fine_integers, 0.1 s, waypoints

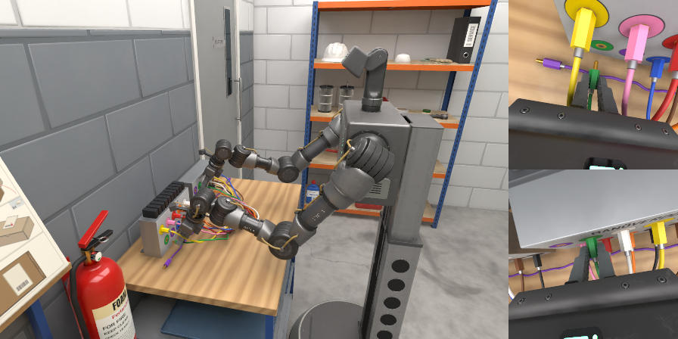R 724 -119 119, 49 -1 -87, -1 -100 0, 15. L 690 227 56, 49 0 -87, -1 -100 0, 15. Base. Camera 209 1125 771, 20 -90 -40, -98 -21 0
72413,-11916,11862,30369,-222,7920,1492,68950,22717,5560,30399,-187,7874,1492,0,0,0

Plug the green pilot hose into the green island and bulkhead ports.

72313,-11905,11940,30370,-229,7926,2492,68839,22792,5627,30387,-180,7896,37,94,0,-8
